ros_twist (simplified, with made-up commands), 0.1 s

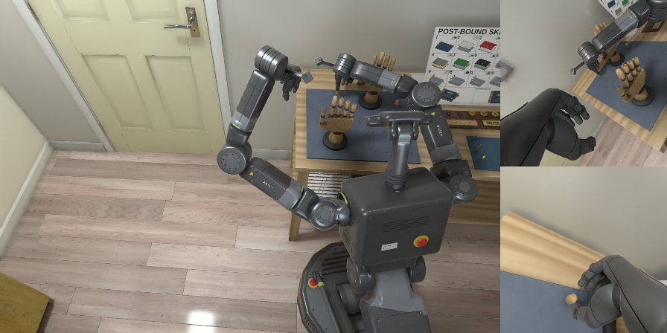R 734 -41 838, 0 0 -100, 84 -55 0, 29, tips 15 25 124, 21 69 126, 3 69 126, -13 69 122, -28 72 110. L 468 255 1101, 0 0 -100, -77 64 0, 29, tips 15 -25 125, 21 -69 126, 4 -69 126, -13 -69 122, -28 -71 109. Base. Camera -347 490 1917, 56 -6 -83, -16 -99 -4

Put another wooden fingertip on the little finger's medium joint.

right_twist: {linear: {x: 0.000, y: -0.005, z: -0.052}, angular: {x: 0.00, y: 0.00, z: 0.00}}
right_gripper: {position: 0.029}
right_thumb: {thumb_x: 0.000, thumb_y: 0.000, thumb_z: 0.000}
right_index: {index_x: 0.000, index_y: 0.000, index_z: 0.000}
right_middle: {middle_x: 0.000, middle_y: 0.000, middle_z: 0.000}
right_ring: {ring_x: 0.000, ring_y: 0.000, ring_z: 0.000}
right_little: {little_x: 0.000, little_y: 0.000, little_z: 0.000}
left_twist: {linear: {x: 0.000, y: 0.000, z: 0.000}, angular: {x: 0.00, y: 0.00, z: 0.00}}
left_gripper: {position: 0.029}
left_thumb: {thumb_x: 0.000, thumb_y: 0.000, thumb_z: 0.000}
left_index: {index_x: 0.000, index_y: 0.000, index_z: 0.000}
left_middle: {middle_x: 0.000, middle_y: 0.000, middle_z: 0.000}
left_ring: {ring_x: 0.000, ring_y: 0.000, ring_z: 0.000}
left_little: {little_x: 0.000, little_y: 0.000, little_z: 0.000}
cmd_vel: {linear: {x: 0.000, y: 0.000}, angular: {z: 0.00}}
